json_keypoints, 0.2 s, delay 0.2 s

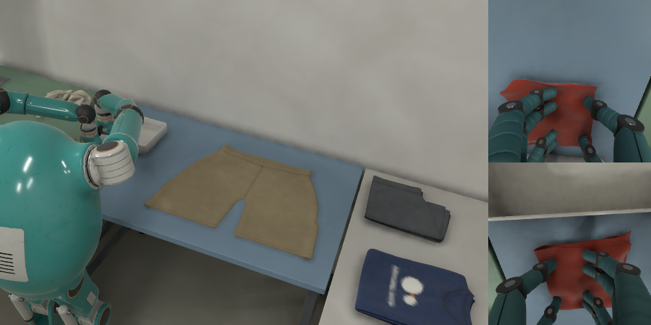R 528 42 820, -8 -3 -100, -12 -99 4, 38, tips 0 -28 145, 12 27 146, -12 27 147. L 444 51 819, 8 -4 -100, 12 99 -3, 38, tips 0 28 145, 12 -27 146, -12 -27 147. Base. Camera -1027 -789 2093, 79 14 -60, 23 -97 9
{"right": {"points": [537.8, 45.0, 939.9, 531.3, 70.5, 819.3, 524.5, 13.1, 821.4], "thumb": [0.0, -28.1, 145.4], "index": [11.5, 26.8, 146.5], "middle": [-11.5, 26.8, 146.7]}, "left": {"points": [434.6, 56.2, 938.3, 447.1, 80.0, 817.8, 440.3, 22.4, 819.7], "thumb": [0.0, 28.4, 144.9], "index": [11.5, -26.7, 146.1], "middle": [-11.5, -26.9, 146.8]}, "base": [0.0, 0.0, 0.000]}

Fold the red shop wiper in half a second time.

{"right": {"points": [537.9, 45.0, 935.7, 531.4, 70.6, 815.2, 524.6, 13.3, 817.2], "thumb": [0.0, -28.3, 145.5], "index": [11.5, 27.0, 146.6], "middle": [-11.5, 26.9, 146.6]}, "left": {"points": [434.5, 57.1, 935.2, 447.1, 79.9, 814.5, 440.3, 22.2, 816.9], "thumb": [0.0, 27.5, 146.3], "index": [11.5, -27.1, 147.2], "middle": [-11.5, -26.7, 146.8]}, "base": [0.0, -0.1, -0.001]}
